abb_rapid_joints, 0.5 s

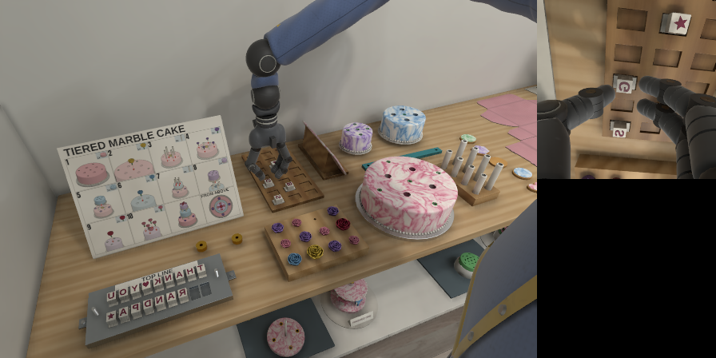R joints 97 50 -123 101 -62 -1 -99, 727 -392 914, 0 0 -100, -53 -85 0, 27, tips 0 -25 176, 15 24 178, -15 24 177. Torso joints 851. Camera 244 271 1563, 46 -62 -64, -82 -57 -3
MoveAbsJ [96.6,50.4,-123.3,100.6,-61.5,-0.9,-99.2], vmax, fine, tool0;
g_MoveTo 26.8;
Set_thumb [0.0,-25.2,176.3];
Set_index [15.2,23.9,177.7];
Set_middle [-15.2,24.2,177.5];
Set_torso [851.5];

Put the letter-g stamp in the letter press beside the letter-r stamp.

MoveAbsJ [96.6,50.1,-123.3,100.4,-61.6,-0.9,-99.1], vmax, fine, tool0;
g_MoveTo 26.9;
Set_thumb [0.0,-25.0,176.3];
Set_index [15.2,24.0,177.6];
Set_middle [-15.2,24.3,177.4];
